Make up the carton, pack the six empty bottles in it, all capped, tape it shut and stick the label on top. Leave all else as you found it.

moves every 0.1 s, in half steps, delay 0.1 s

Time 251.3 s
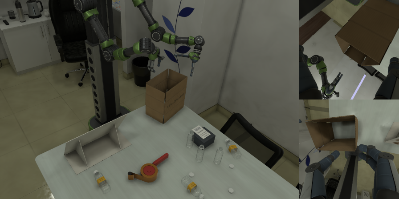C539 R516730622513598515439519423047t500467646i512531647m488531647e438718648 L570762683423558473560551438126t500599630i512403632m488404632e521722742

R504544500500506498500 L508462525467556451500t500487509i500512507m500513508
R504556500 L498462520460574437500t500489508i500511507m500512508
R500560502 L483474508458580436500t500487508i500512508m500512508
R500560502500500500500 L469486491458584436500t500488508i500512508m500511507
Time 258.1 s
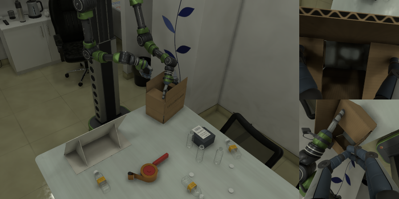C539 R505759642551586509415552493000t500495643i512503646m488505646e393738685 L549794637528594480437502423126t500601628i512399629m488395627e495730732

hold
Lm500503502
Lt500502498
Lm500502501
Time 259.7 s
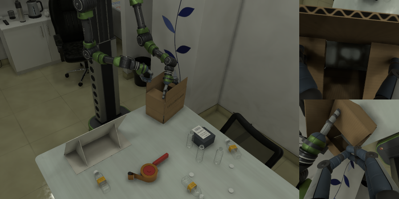C539 R506768641551585510415552492000t500494644i512501645m488502644e394737685 L549795638529594481437503422126t500603626i512399629m488398629e495730732

R530518479
R534520475 Lt500501499
R538524472
R541528470 Lt500501500i500501501m500501501
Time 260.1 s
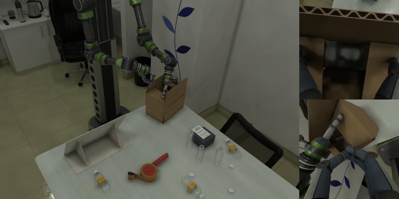C539 R512770636551585510415552492000t500493644i512501645m488501644e399737681 L549795638529594480437503422126t500603627i512399629m488397628e495730732

R543536470 L500480504502500500500t500489508i500510507m500511507
R541544470i500504502 L504436504t500486510i500513509m500514509
R538550474 L509394505i500512507
R532554477t500499500 L515366507t500491506i500509505m500511507
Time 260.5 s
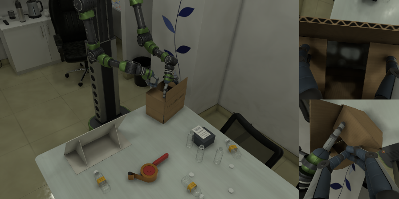C539 R518775631551586510415552492000t500494644i512501645m488501644e405737676 L550787638528594481437503423126t500592635i512410637m488409636e494731732

R526554481 L514366505502496502500t500489507i500510506m500512508
R521554486i500503501 L516380497500492504500t500487508i500512507m500512508
R515554491t500501500 L515406485497482508500t500488508i500511507m500511507
R509554493 L516436472493472515500t500497501i500501501m500502501
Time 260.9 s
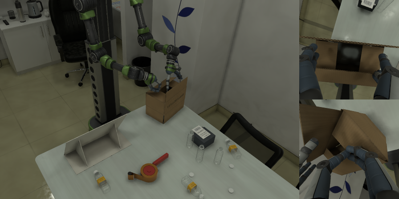C539 R522783628551586510415552492000t500493643i512501645m488502644e410735673 L552768637528594482440502420126t500579643i512422644m488422644e497729730

R506550497 L515458464492464521500t500493503i500505502m500506502
R502546500 L514470459490460523500t500497501i500501500m500502501
R500536502 L514476457490460523500t500493503i500504502m500505502
L512478455490460523500t500500501i500501501m500501501
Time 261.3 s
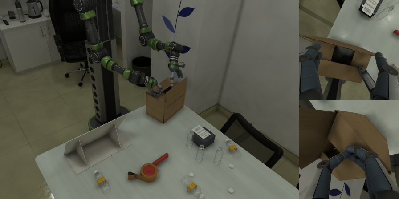C539 R523790627551586510415552492000t500494644i512502645m488502644e412735672 L555762630519597482461491408126t500573646i512425646m488426646e500726725

L514478455490460523500t500501500i500501501
L514478455490458523500
L516478452490458523500
L514480453490458523500
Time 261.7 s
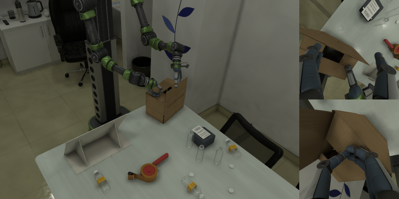C539 R523790627551586510415552492000t500493644i512502645m488501644e412735672 L557758622510598481485482403126t500575646i512426646m488426647e504722720

Rt500499500 L514480453490460521500
Rt500499500 L514478455490460521500
L511482465492468517500
Rt500501500 L506488477493478511500
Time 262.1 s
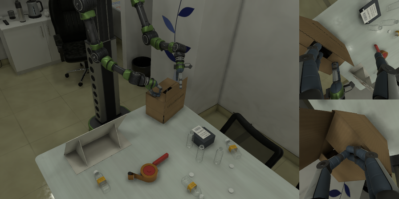C539 R523790627551586510415552492000t500493644i512501645m488501644e412735672 L559755616504597478506478403126t500575646i512426646m488426647e506718715

Rt500501500 L501496492496490504500
L500498498
hold
hold
R498512504 L498518504
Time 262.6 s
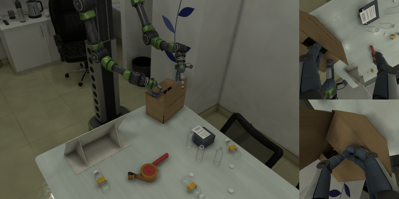C539 R523790627551586510415552492000t500493644i512501645m488501644e412735672 L559755615503597477510476403126t500575646i512426646m488426647e506718715

R498516504 L499534508500502500500
R498518504 L499546508
Ri500503501m500504502 L501542506
L500534502
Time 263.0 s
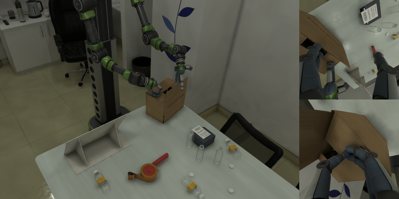C539 R523791627551586509415552492000t500493644i512500645m488500644e412735671 L559761615503597477510476403126t500575646i512426646m488426647e506719716

L498526502
L494518505
Rt500500499 L491514509
L483514516
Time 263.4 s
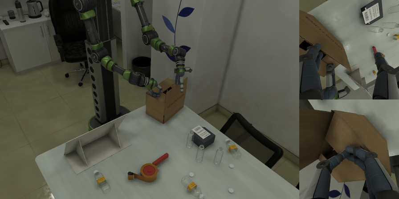C539 R523791627551586509415552492000t500492644i512500644m488500644e412735671 L559763616503597477510477403126t500575646i512425646m488426647e506719716

Rt500501500 L476516520
Rt500501500i500505502 L468520527i500501501
L465524531
L459530536i500502501
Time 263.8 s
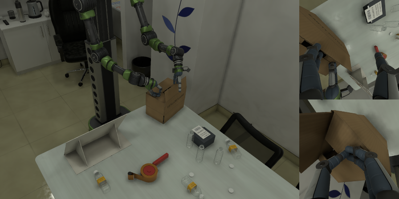C539 R523791627551586509415552492000t500492644i512499644m488499643e412735671 L554764620503598478509478403126t500575646i512425646m488426647e503722719

R498512504m500506502 L457536538
R498496504 L457544538
R498474504 L461550536
R491442507 L465556533i500503501
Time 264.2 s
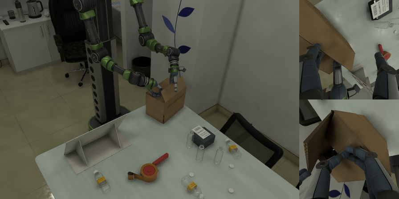C539 R523790627551586509415551492000t500492643i512501645m488502644e412735672 L548769624503598479510479403126t500575646i512424646m488426647e497727725

R483412508 L469558531494502501500i500504502
R469396509 L474558526i500505502
R459390510m500501501 L478554522i500506503
R455394508 L485548515
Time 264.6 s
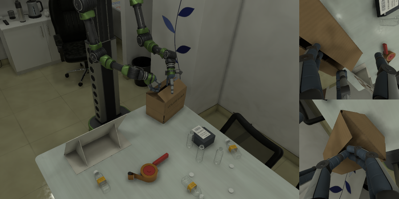C539 R518773629551586510415552492000t500493643i512504646m488505645e407736675 L543778628502597478510478403126t500575646i512425646m488426647e494730730

R455406508t500511494i500492496m500491496 L489540511i500506502
R468436505t500522487i500482490m500482491 L495528507
R482466502t500526482i500478486m500478487
Rt500519488i500484491m500484491
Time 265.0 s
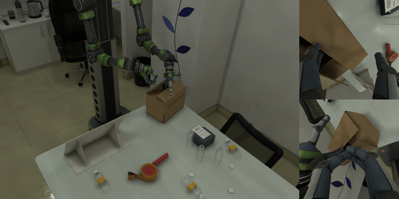C539 R513763629551586510415552492000t500500640i512500644m488500644e404737677 L542782629502597477510477403126t500575646i512425646m488426647e493731732

Rt500510494i500490495m500491495 Li500506502
R498498502t500504498i500496498m500496498
Rt500498502i500501501m500501501
Rt500493504i500505503m500505503
Rt500493503i500504502m500505502 L500488500
